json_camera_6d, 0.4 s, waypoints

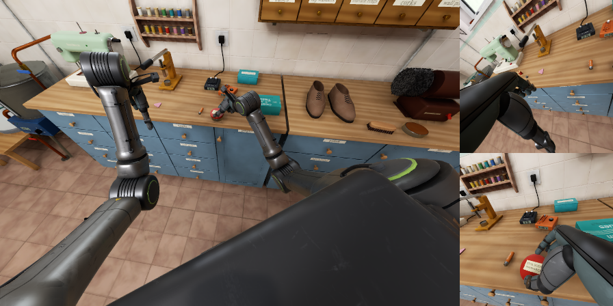R -59 -216 797, -67 30 68, 27 -75 60, 36, tips 18 19 148, 18 91 149, 7 53 76, -12 51 69, -26 49 62. L -321 -147 608, 0 62 79, 43 71 -55, 114, tips 18 13 147, 25 -124 148, 5 -124 149, -15 -125 145, -33 -123 122. Camera 544, 0 -61 -79
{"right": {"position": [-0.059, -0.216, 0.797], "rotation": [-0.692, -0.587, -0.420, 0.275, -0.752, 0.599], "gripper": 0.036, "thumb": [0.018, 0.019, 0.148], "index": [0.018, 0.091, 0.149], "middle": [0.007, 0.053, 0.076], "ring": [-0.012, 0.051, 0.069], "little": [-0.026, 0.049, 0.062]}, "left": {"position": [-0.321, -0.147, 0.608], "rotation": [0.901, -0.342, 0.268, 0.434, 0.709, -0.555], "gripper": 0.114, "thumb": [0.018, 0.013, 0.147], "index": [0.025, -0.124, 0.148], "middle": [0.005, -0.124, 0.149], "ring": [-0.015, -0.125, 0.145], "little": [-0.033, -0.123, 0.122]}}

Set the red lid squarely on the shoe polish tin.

{"right": {"position": [-0.059, -0.214, 0.802], "rotation": [-0.692, -0.588, -0.420, 0.276, -0.752, 0.599], "gripper": 0.021, "thumb": [0.019, 0.026, 0.147], "index": [0.018, 0.085, 0.148], "middle": [0.007, 0.053, 0.077], "ring": [-0.012, 0.051, 0.068], "little": [-0.025, 0.048, 0.062]}, "left": {"position": [-0.321, -0.147, 0.607], "rotation": [0.901, -0.342, 0.268, 0.435, 0.710, -0.554], "gripper": 0.114, "thumb": [0.018, 0.013, 0.147], "index": [0.025, -0.124, 0.148], "middle": [0.005, -0.124, 0.149], "ring": [-0.015, -0.125, 0.145], "little": [-0.033, -0.123, 0.122]}}
